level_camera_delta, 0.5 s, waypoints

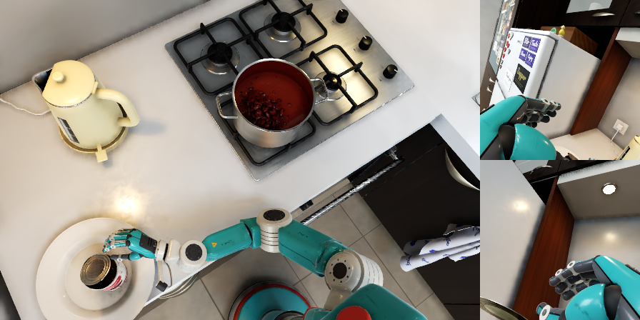R -211 800 93, -93 31 -20, -37 -77 51, 18, tips 10 17 82, 14 44 83, 3 45 82, -8 45 80, -18 46 72. L -17 565 -118, -37 21 90, 93 11 35, 63, tips 10 8 81, 14 -69 82, 3 -70 83, -8 -70 80, -19 -69 68. Camera 953, 6 93 35, 100 -7 0

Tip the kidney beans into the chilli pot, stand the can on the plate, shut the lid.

R468488493507500466499t500499500i500500500m500499500r499500500l500500500 L499500500500500500500
